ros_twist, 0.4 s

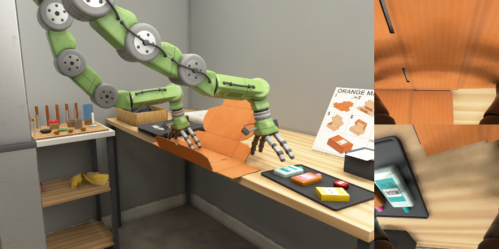R 691 -274 855, 13 -21 -97, 28 95 -17, 126, tips 19 -101 127, 18 102 129, -18 102 129, -18 -102 129. L 591 160 819, 21 -1 -98, 0 100 0, 126, tips 19 101 127, 18 -103 128, -18 -102 129, -18 101 130. Base. Camera -162 -1004 1211, 54 82 -21, 83 -55 -1

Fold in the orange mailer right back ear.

right_twist: {linear: {x: -0.117, y: 0.026, z: 0.003}, angular: {x: 0.03, y: 0.12, z: 0.13}}
right_gripper: {position: 0.126}
right_thumb: {thumb_x: 0.000, thumb_y: 0.000, thumb_z: 0.000}
right_index: {index_x: 0.000, index_y: 0.000, index_z: 0.000}
right_middle: {middle_x: 0.000, middle_y: 0.000, middle_z: 0.000}
right_ring: {ring_x: 0.000, ring_y: 0.000, ring_z: 0.000}
left_twist: {linear: {x: -0.001, y: 0.001, z: 0.000}, angular: {x: 0.00, y: 0.00, z: 0.00}}
left_gripper: {position: 0.126}
left_thumb: {thumb_x: -0.001, thumb_y: -0.003, thumb_z: 0.000}
left_index: {index_x: 0.000, index_y: 0.000, index_z: 0.000}
left_middle: {middle_x: 0.000, middle_y: 0.000, middle_z: 0.000}
left_ring: {ring_x: 0.000, ring_y: 0.000, ring_z: 0.000}
cmd_vel: {linear: {x: 0.000, y: 0.000}, angular: {z: 0.000}}
